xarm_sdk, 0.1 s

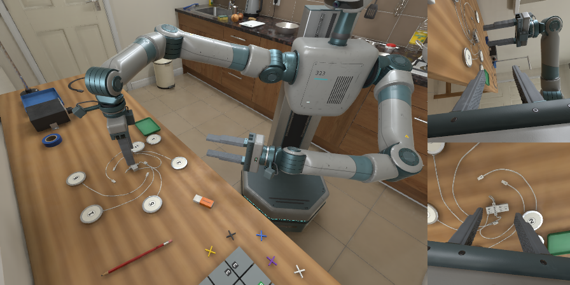R 481 -737 62, 0 0 -100, -91 -41 0, 67. L 454 -466 96, -18 -98 0, 0 0 100, 58. Camera 974 -422 574, -75 -5 -66, -8 100 1
right.set_servo_cartesian([480.7, -737.5, 62.0, 179.9, 0.2, -65.8])
right.set_gripper_position(447)
left.set_servo_cartesian([453.9, -466.0, 96.5, 90.1, 0.2, -10.1])
left.set_gripper_position(383)

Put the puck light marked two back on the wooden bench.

right.set_servo_cartesian([473.9, -739.8, 70.1, 179.8, 0.2, -96.2])
left.set_servo_cartesian([453.5, -467.2, 96.0, 90.1, 0.1, -10.2])
